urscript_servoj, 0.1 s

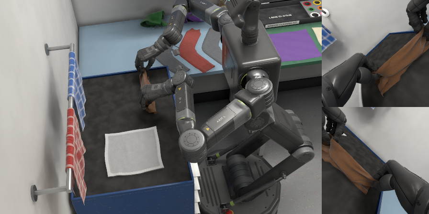R joints 81 67 -82 139 33 -63 69, 440 -179 1009, 35 9 -93, 90 24 36, 0, tips 13 36 126, 17 48 124, 3 47 125, -12 47 122, -27 49 109. L joints 80 32 -82 130 26 -87 79, 445 19 1006, 34 -9 -94, -90 24 -35, 0, tips 16 -39 125, 26 -50 126, 4 -47 126, -13 -47 122, -27 -49 110. Torso joints 294. Base. Camera 474 1300 2286, -5 -70 -72, -99 13 -6
servoj([1.4116, 1.1627, -1.4321, 2.4190, 0.5701, -1.1062, 1.2073]) # right
rq_move(255) # right
set_thumb([0.013, 0.036, 0.126]) # right
set_index([0.017, 0.048, 0.124]) # right
set_middle([0.003, 0.047, 0.125]) # right
set_ring([-0.012, 0.047, 0.122]) # right
set_little([-0.027, 0.049, 0.109]) # right
servoj([1.3958, 0.5529, -1.4349, 2.2679, 0.4508, -1.5251, 1.3825]) # left
rq_move(255) # left
set_thumb([0.016, -0.039, 0.125]) # left
set_index([0.026, -0.050, 0.126]) # left
set_middle([0.004, -0.047, 0.126]) # left
set_ring([-0.013, -0.047, 0.122]) # left
set_little([-0.027, -0.049, 0.110]) # left
set_torso([0.294])
set_base([0.000, 0.000, 0.0000])

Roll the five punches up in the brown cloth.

servoj([1.3613, 1.1705, -1.4368, 2.4076, 0.4502, -1.0551, 1.2479]) # right
set_thumb([0.018, 0.066, 0.113]) # right
set_index([0.020, 0.035, 0.119]) # right
set_middle([0.004, 0.041, 0.122]) # right
servoj([1.3697, 0.5682, -1.4620, 2.2655, 0.3463, -1.4882, 1.3959]) # left
rq_move(254) # left
set_thumb([0.018, -0.064, 0.114]) # left
set_index([0.020, -0.036, 0.120]) # left
set_middle([0.005, -0.041, 0.122]) # left
set_base([0.000, 0.000, -0.0001])
